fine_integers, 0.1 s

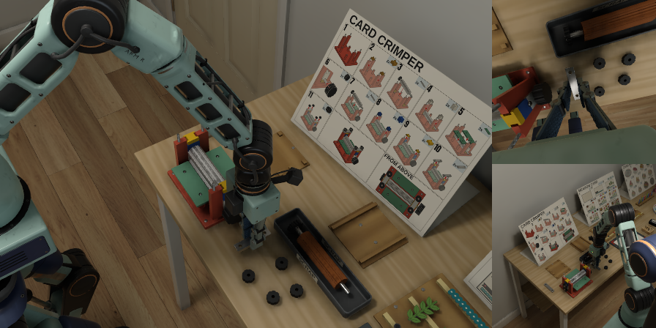R 442 -232 47, 1 0 -100, -3 -100 0, 17. Base. Camera 63 -766 1104, 35 51 -78, 83 -56 1
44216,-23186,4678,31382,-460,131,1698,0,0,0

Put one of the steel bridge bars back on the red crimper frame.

44207,-23176,8705,31385,-460,121,0,7,-13,3
